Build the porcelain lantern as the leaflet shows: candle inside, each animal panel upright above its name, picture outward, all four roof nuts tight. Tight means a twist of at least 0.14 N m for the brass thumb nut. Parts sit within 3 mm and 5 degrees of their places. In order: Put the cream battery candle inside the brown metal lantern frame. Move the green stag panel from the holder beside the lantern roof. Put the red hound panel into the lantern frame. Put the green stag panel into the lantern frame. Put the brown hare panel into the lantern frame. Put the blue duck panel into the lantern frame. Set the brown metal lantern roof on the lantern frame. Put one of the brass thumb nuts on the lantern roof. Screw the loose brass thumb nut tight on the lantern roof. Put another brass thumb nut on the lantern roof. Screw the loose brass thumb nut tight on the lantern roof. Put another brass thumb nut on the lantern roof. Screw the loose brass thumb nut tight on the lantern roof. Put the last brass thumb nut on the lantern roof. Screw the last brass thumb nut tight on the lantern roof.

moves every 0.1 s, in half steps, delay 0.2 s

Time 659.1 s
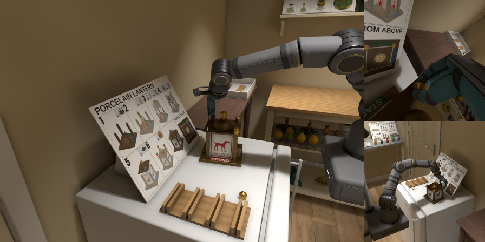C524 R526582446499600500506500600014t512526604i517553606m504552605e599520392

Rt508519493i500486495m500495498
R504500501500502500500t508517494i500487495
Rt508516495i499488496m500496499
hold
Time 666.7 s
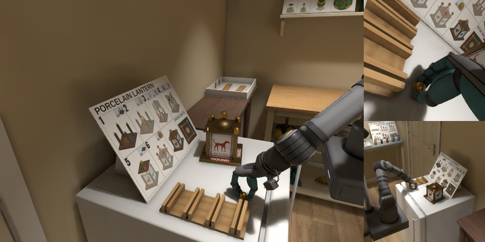C524 R539611373500600500431500572017t513523604i518553605m503552606e621517366

R500496503t501509498
R500480503t500507499
R501460506500498500500i500497499m500497499
R496444522500486500500
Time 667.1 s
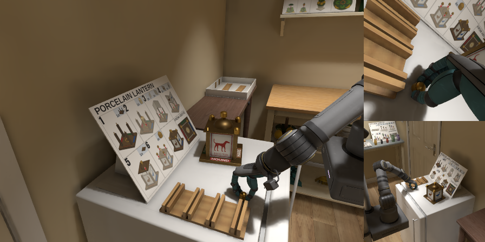C524 R539611373500600500431500572016t513524604i518553605m503552605e622517367

R496442542500474500500t500507499i500496499m500496499
R492450561500462500500t500507498
R491460568500456500500
R491470568500454500500t500509498i499495499m501496499
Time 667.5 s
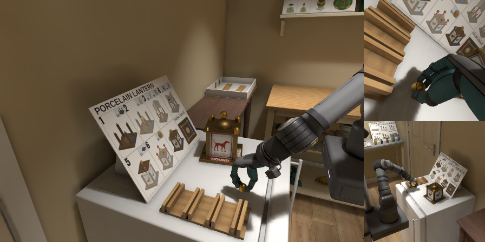C524 R538602377500600500425500566015t513524604i518553605m503552605e624510373

R493474570500454500500t500509497i499494498m501495498
R493476570500454500500t501510497
R493478570500456500500
R493480560500462500500
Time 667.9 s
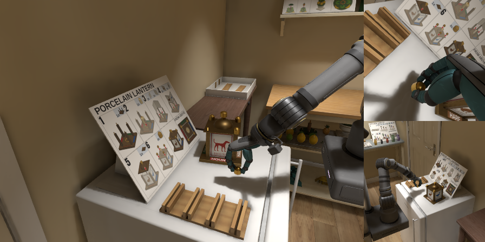C524 R537597388500600500410500544015t513525604i518552605m503551606e625504385

R494482548500470500500t500508498i500496499
R496488529500482500500t500506498m500497498
hold
Rm500497499
